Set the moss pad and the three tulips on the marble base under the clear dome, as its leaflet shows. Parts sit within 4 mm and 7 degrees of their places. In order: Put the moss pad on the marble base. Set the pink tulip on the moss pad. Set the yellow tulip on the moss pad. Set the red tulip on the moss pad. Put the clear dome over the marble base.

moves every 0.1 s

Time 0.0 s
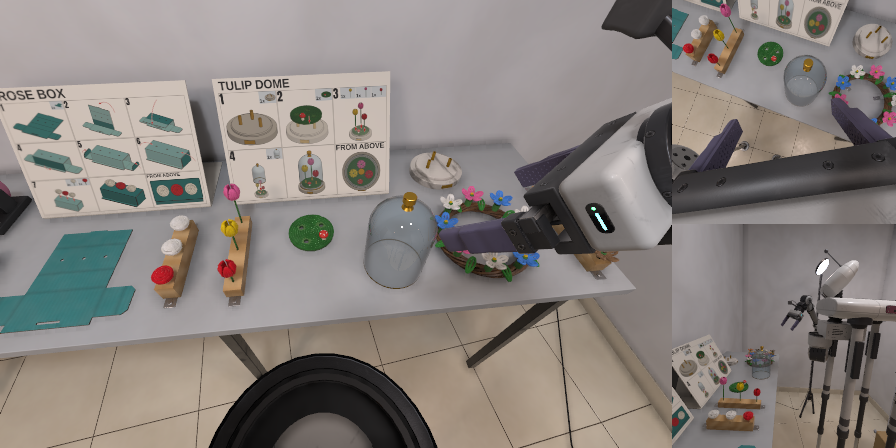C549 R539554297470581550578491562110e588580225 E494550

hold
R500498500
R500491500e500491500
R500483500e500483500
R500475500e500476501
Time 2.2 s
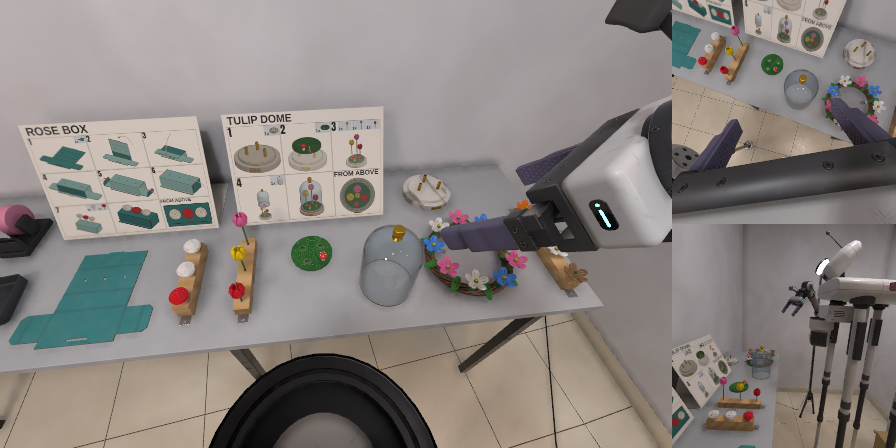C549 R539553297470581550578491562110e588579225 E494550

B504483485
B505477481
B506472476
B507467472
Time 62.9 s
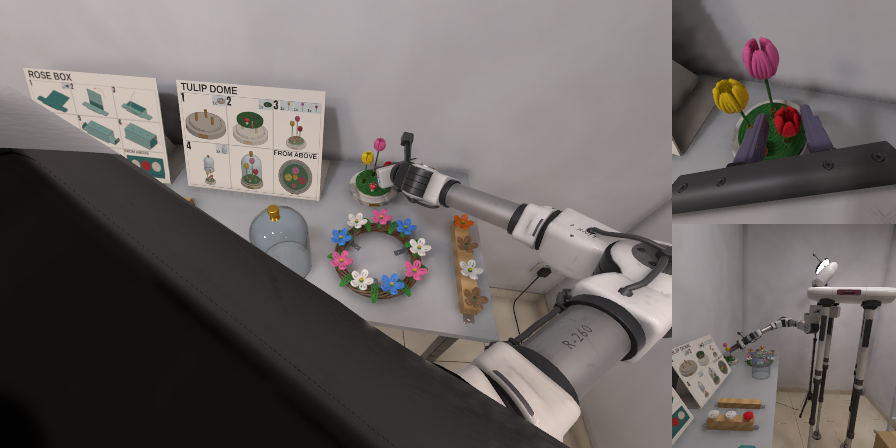C551 R537637406484554583597490524040e592578286 E534552

hold
hold
R500495500
R500488500
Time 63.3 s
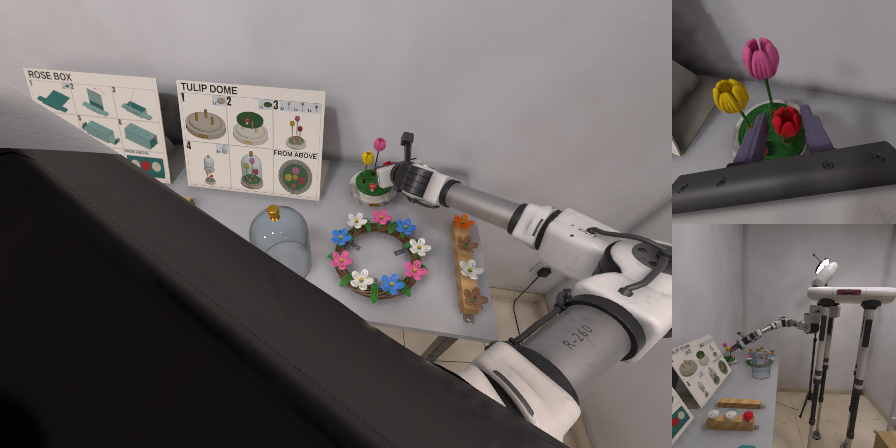C552 R537637406484554583597491524040e592578286 E534552

R500478498
R499472493
R496473478500499500500e505474485
R491477464499498499503
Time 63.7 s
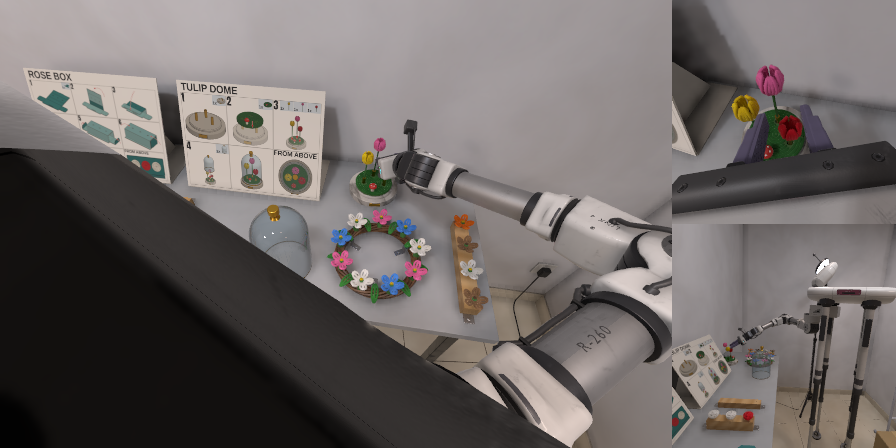C552 R537627403484554583596490525040e593570282 E534552

R481481456498494499500
R469483457497489499505e503468479
R460484460496486500500e495458488
R455484463495484500503e491459494
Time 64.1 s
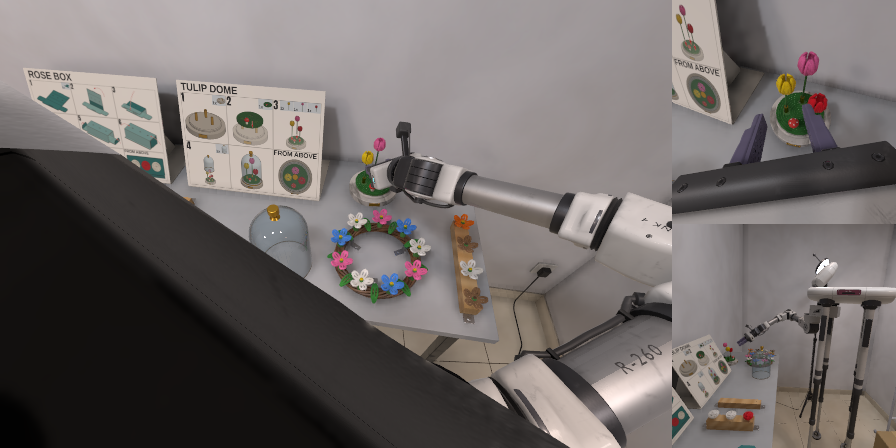C551 R526620386475557578593490537045e595557274 E534552

R453484465494483499500e493470496
R453484465494482499500e494480498
R453484465494482499500e495485499
R453484465495482499500e498496501
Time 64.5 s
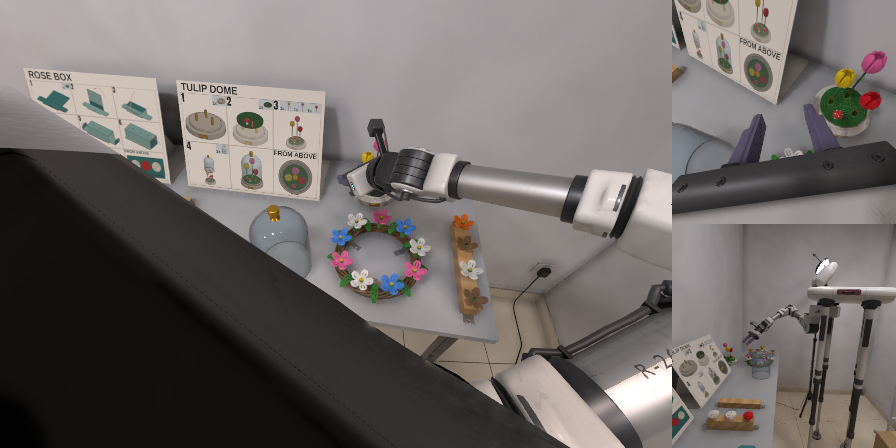C552 R508614371459563566581493558048e592548273 E534552

R452485465495482498500e500507506
R453484465495482498503e501514510
R454484465494483498500e500514514
R456485466495483498500
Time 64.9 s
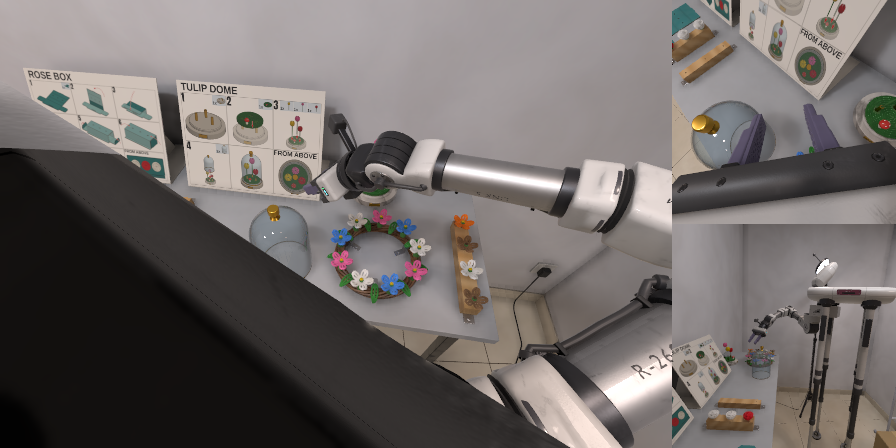C552 R490607357447568550565495576048e592552276 E534552

R460486468495485498500
R465488472496487499500
R471490477497489499500
R477492482497491499500
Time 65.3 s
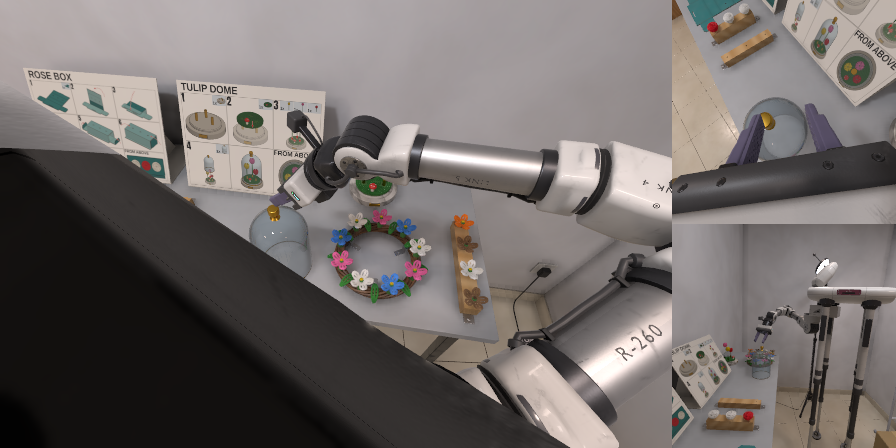C551 R475602346440572535550498587051e589551283 E534552

R484494488498493499500
R489496492499495500500
R494498495
hold
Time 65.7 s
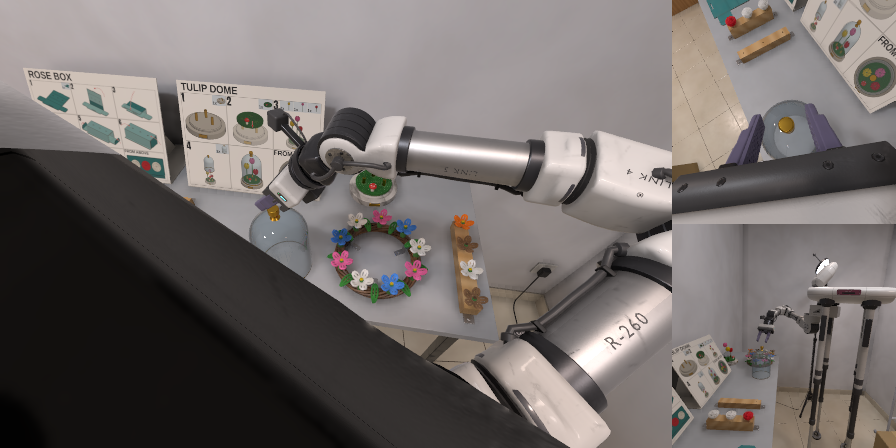C552 R470601342439573530543500590051e587550286 E534552

hold
hold
R500504501500500500497
R499509501
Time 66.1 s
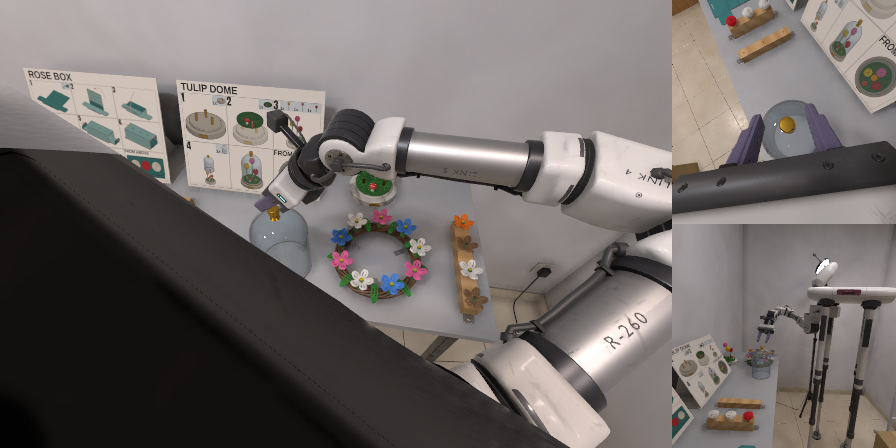C551 R470601342439573530543500590051e587551286 E534552

R498516501
R497521500499501500494
R497523500
R498520500500500500494
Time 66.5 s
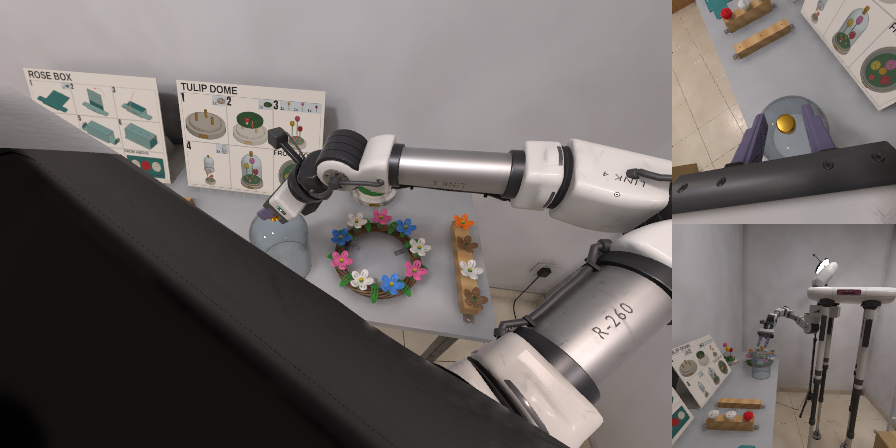C551 R469609342439573529544500590037e586552288 E534552

R499515500
R500511500500500500494
R500506500
hold
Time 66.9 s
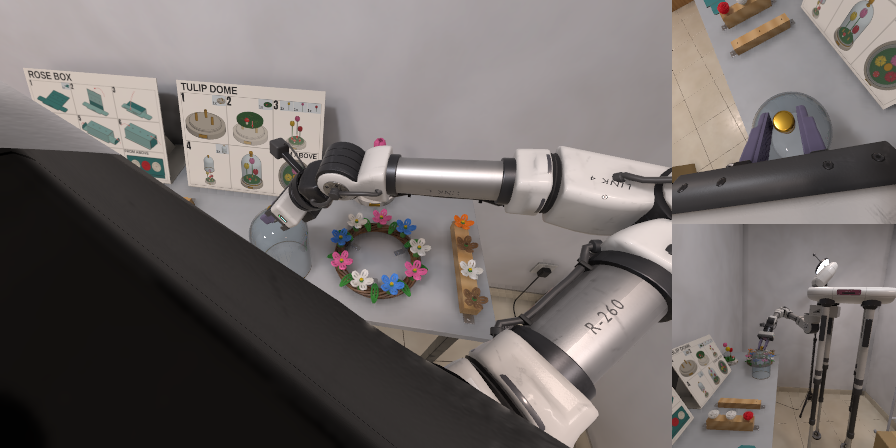C552 R469613342439573529544500590031e586554290 E534552

hold
R500500500500500500494
hold
R500500500500500500494
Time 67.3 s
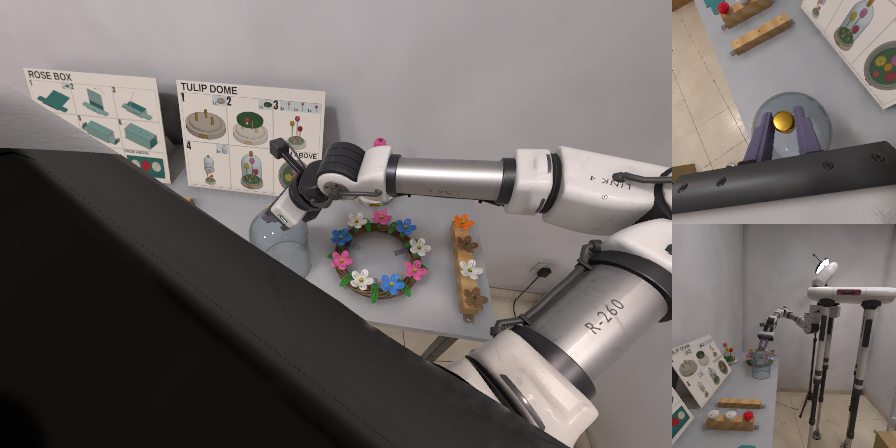C551 R469613342439573529544500590024e586554290 E534552

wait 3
R500500500500500500494
hold
hold
R500494500
R500487500
R502476502501501500500
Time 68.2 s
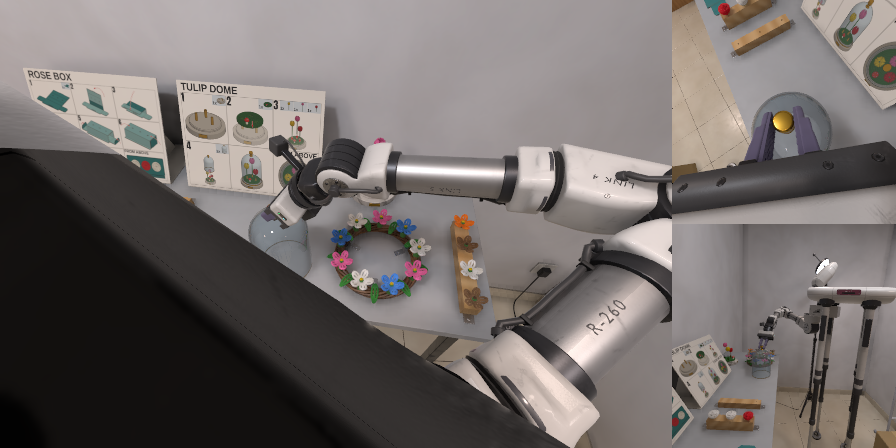C552 R469611342439574529544501590023e586553289 E534552

R505467505501503500500
R514460514500506500500
R523458522500509501500
R532461530500512501500
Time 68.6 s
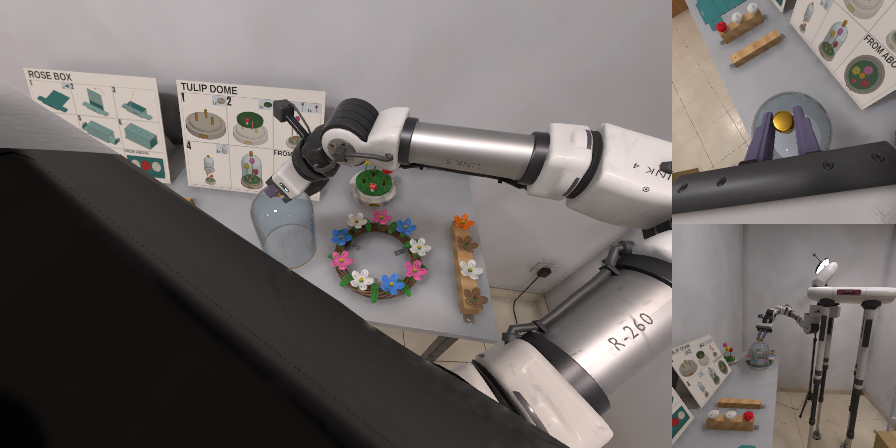C552 R474597347441574534550501586023e587548284 E534552

R536465534501515500500e506497486
R539469537501516500500e505503491
R540471538501517500500e503499492
R541472538500517500500e500492493
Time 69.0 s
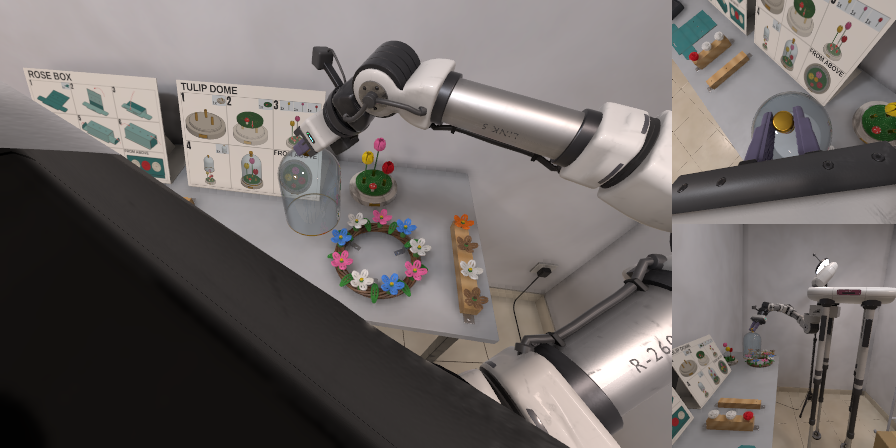C552 R489584361450573546567500574023e589548279 E534552

R540472538500517500500e499495498
R540472538501516501500e499501502
R541472538501516501500e497497503
R541472537500517500500e496497507
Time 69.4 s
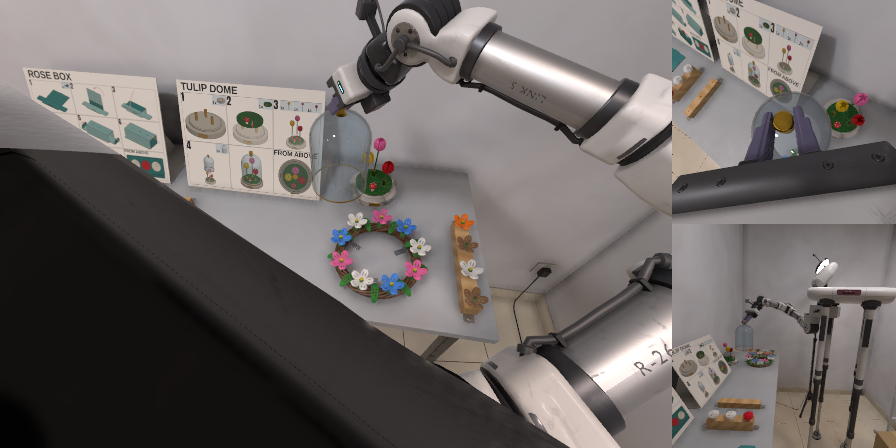C552 R505573377461573556582500557023e589546279 E534552

R540472537500517500500e494499512
R539476539501516500500e492497513
R538481541501515500500e489492513
R532489541501512500500
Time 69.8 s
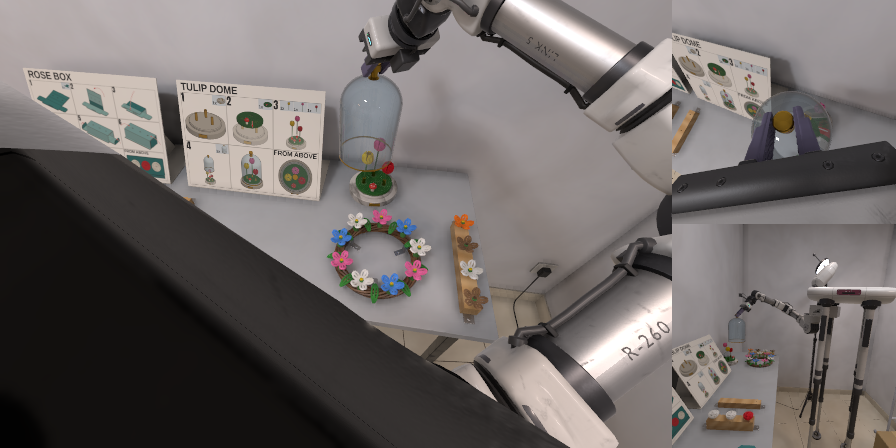C552 R521563392475573563593500537023e585544284 E534552

R525497539500509500500
R517505534500506499500
R511509527500504499500
R505510519
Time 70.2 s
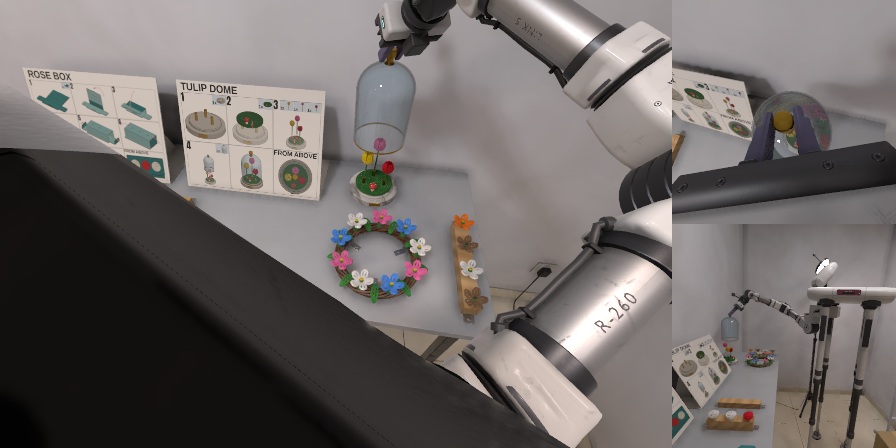C552 R529564406481574565596500528023e581545292 E534552

R502507513
R501504506
R500501502
hold
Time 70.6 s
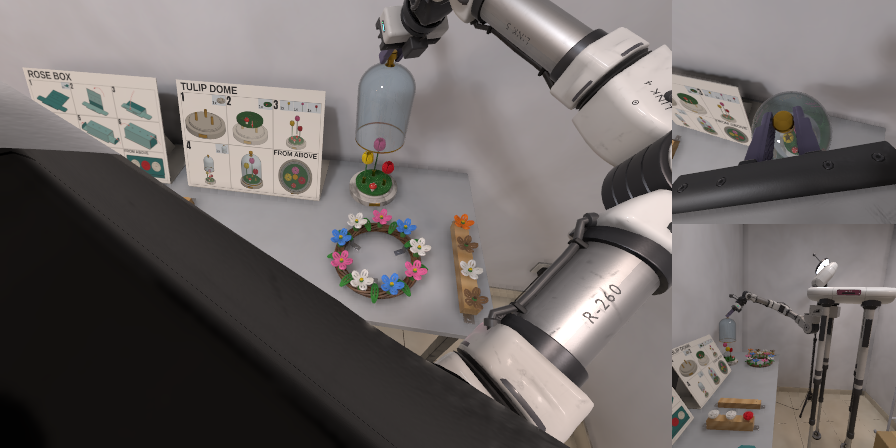C552 R530566410482573565596499528023e580546294 E534552

hold
hold
R500504499
R500509499501500501500
R500518499
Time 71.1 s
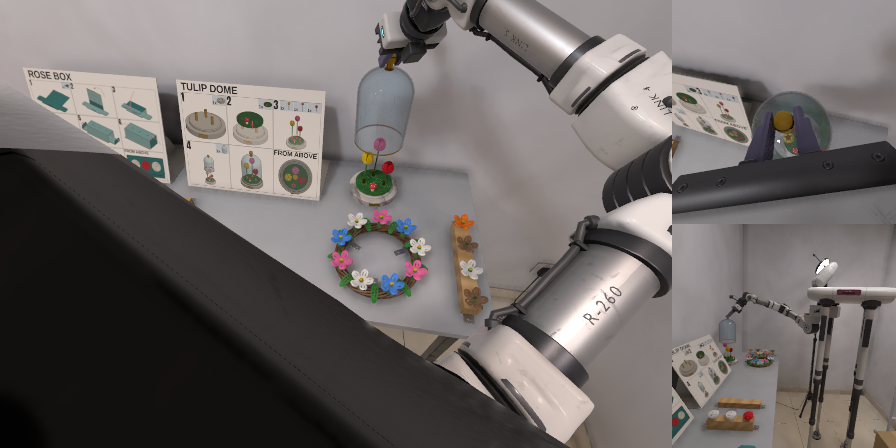C552 R530569410481573566596500528023e581547294 E534552

R500525500
R500533500
R501537500
R500539499
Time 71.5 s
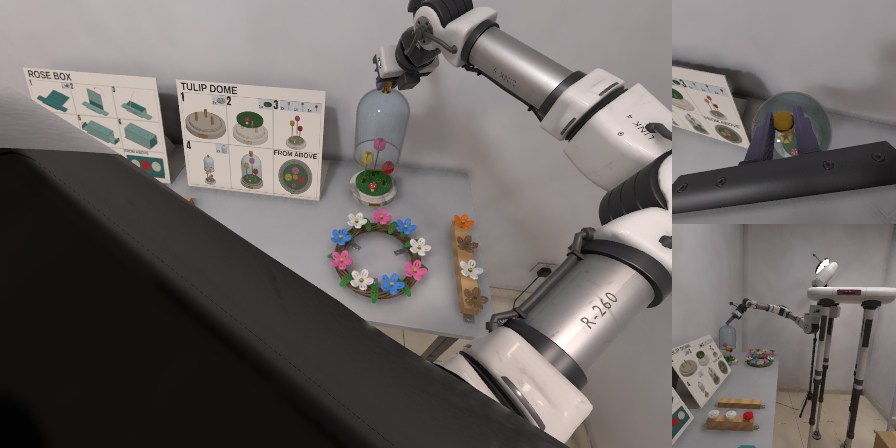C552 R530582410481573566596500528023e583552293 E534552

R500539499
R500537500
R500535500
R500530500
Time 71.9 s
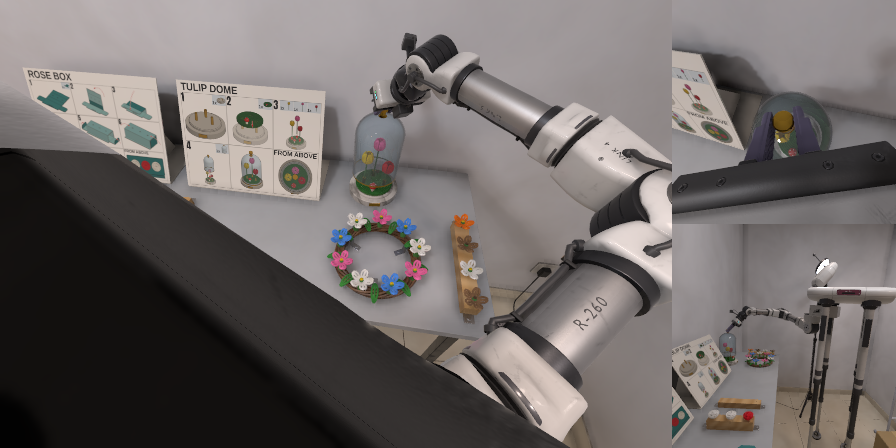C552 R530597410481573566596500528023e585559293 E534552

R499525499
R500517499
R500511499
R500505499
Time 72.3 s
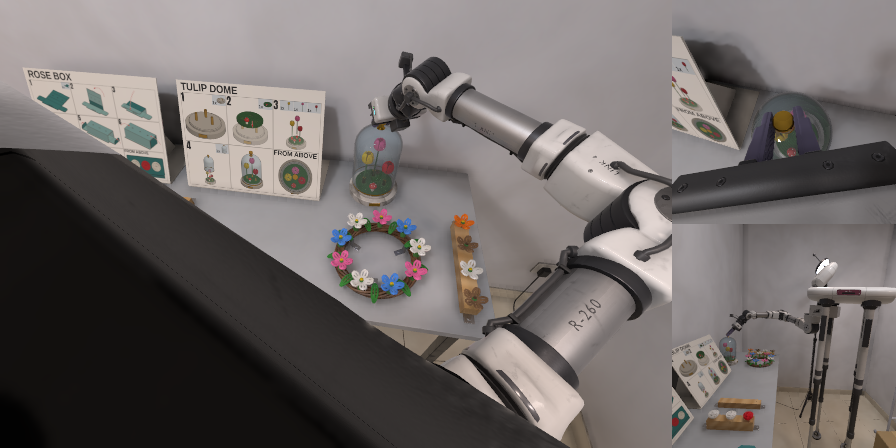C552 R530604410481573566596500528023e586562293 E534552

hold
R500499500
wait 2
R500500499
R502501499500500499500
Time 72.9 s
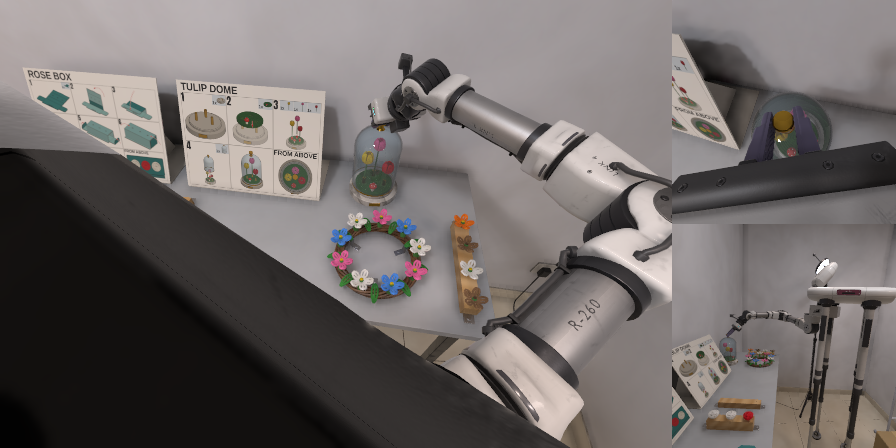C552 R530604409481573566596500528023e586563293 E534552

R502503499
R502504499
R500504499
R500504500
